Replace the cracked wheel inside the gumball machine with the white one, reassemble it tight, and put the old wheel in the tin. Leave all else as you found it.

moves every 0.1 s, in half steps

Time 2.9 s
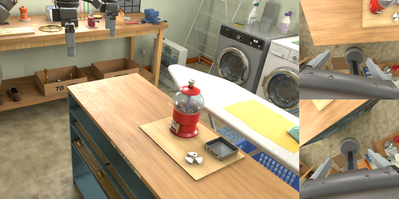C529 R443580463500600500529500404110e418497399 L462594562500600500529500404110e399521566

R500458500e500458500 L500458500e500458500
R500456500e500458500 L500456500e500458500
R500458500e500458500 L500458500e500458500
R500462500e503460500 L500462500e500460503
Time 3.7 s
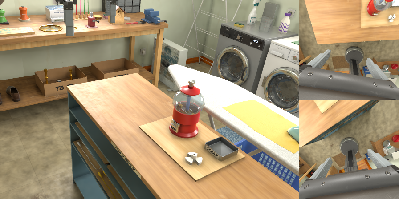C529 R443566463500600500529500404110e419481399 L462580562500600500529500404110e399506568

hold
hold
hold
hold
B500500493
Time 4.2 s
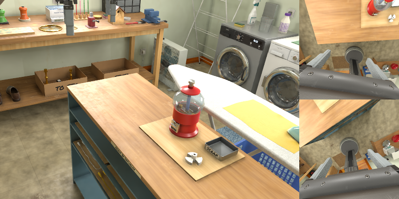C529 R443565463500600500529500404110e419481399 L462580562500600500529500404110e399506567

B500500484
B500500480
B500500487
B506500494
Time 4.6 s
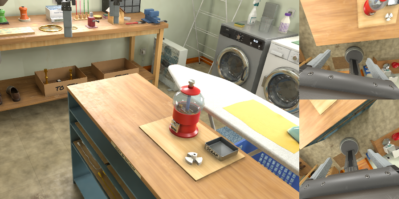C529 R444565458500600500525500403110e416481396 L467580557500600500525500403110e404506565

B516500494
B529500490
R511502507 B540499485
B550499481
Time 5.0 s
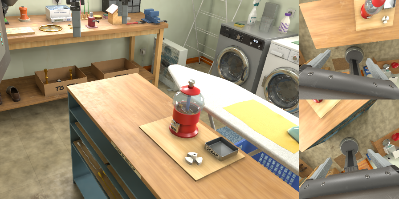C529 R453565459501600500522500402110e426481396 L479579557501600500522500402110e418506566

B557499479
L508500494 B561499478
B562499476
B561499476
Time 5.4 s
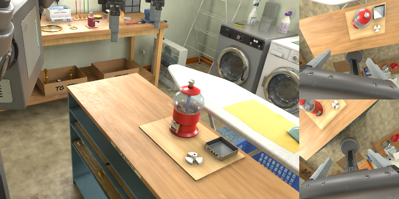C529 R481565456500600500515500401110e447481397 L514580552500600500515500401110e451506566

B558499478
B551499480
B543499483
L492496499 B533499487
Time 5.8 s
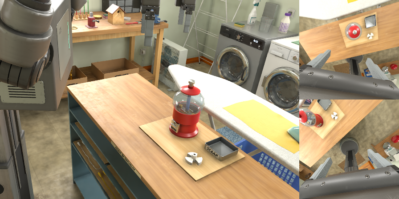C529 R503566454500600500509500400110e465481396 L542580547499600500509500400110e480506564

B520500493
B508500498
hold
hold
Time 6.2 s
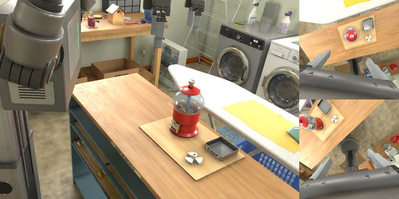C529 R508565453500600500508500400110e470481395 L548580546500600500508500400110e487506564

L497498500
hold
hold
hold
